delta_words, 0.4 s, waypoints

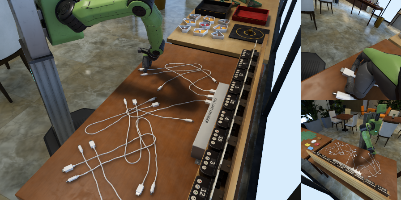R -32 739 1110, -23 97 -12, -11 9 99, 5, tips 18 33 106, 18 61 108, 6 45 63, -10 43 56. Base. Camera 1536, 0 65 76, 100 -1 0

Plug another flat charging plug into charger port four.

R right 22 up 27 away 4 tipaway 3 cw 1 tipleft 1 close 5t501512494i502487492m500501499r500501499 B500500500
